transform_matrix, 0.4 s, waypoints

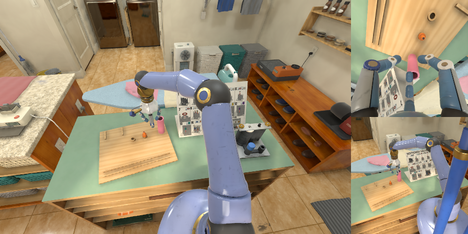R 574 192 157, 0 -2 -100, 100 9 0, 42, tips 0 -29 146, 25 15 146, -26 15 146. Base. Camera 20 141 750, 69 -9 -72, -13 -99 0
matrix: -0.085 0.996 -0.001 0.574 0.996 0.085 -0.022 0.192 -0.021 -0.002 -1.000 0.157; gripper: 0.042; thumb: 0.000 -0.029 0.146; index: 0.025 0.015 0.146; middle: -0.026 0.015 0.146
base: 0.000 0.000 0.000

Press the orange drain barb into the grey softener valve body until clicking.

matrix: -0.086 0.996 -0.003 0.594 0.996 0.086 -0.003 0.248 -0.003 -0.003 -1.000 0.106; index: 0.025 0.014 0.146; middle: -0.025 0.015 0.147
